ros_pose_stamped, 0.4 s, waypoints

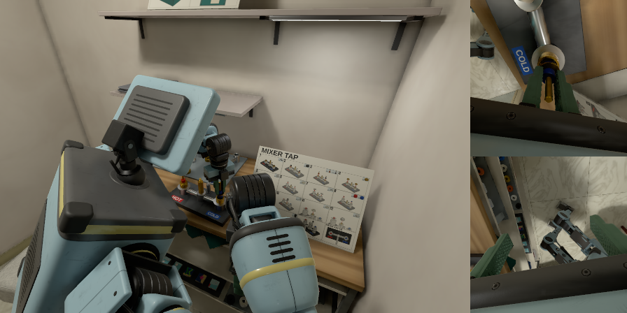R 299 -301 218, 0 0 -100, -77 -63 0, 110. L 442 73 115, 0 0 -100, 100 -3 0, 17. Base. Camera 99 -544 687, 48 72 -51, 83 -55 1
right_pose: {position: {x: 0.2993, y: -0.3014, z: 0.2179}, orientation: {x: 0.903, y: -0.429, z: -0.001, w: 0.000}}
right_gripper: {position: 0.1100}
left_pose: {position: {x: 0.4423, y: 0.0730, z: 0.1154}, orientation: {x: 0.716, y: 0.698, z: 0.002, w: 0.002}}
left_gripper: {position: 0.0172}
base: {forward: 0.0000, left: 0.0000, turn_left: 0.000}

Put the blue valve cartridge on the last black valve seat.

right_pose: {position: {x: 0.2997, y: -0.3010, z: 0.2174}, orientation: {x: 0.903, y: -0.429, z: -0.001, w: 0.001}}
left_pose: {position: {x: 0.4424, y: 0.0730, z: 0.0967}, orientation: {x: 0.719, y: 0.695, z: 0.002, w: -0.002}}
left_gripper: {position: 0.0112}
base: {forward: -0.0004, left: 0.0002, turn_left: 0.000}
